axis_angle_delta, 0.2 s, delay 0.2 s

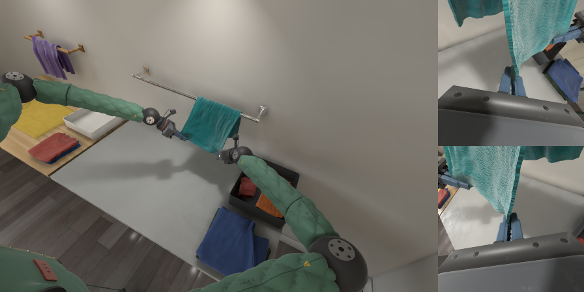R 877 -155 242, 37 68 -63, 74 -63 -24, 4. L 880 58 242, 36 -68 -64, -76 -61 23, 4. Base. Camera 202 -422 1011, 66 26 -70, 45 -89 9

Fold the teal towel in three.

right position: -4.6 0.0 4.6; rotation: 0.00 1.00 0.03 10.2; gripper: 0.6
left position: -4.6 0.1 4.5; rotation: 0.03 1.00 0.01 10.4; gripper: 0.6
base: 0.0 0.0 0.0
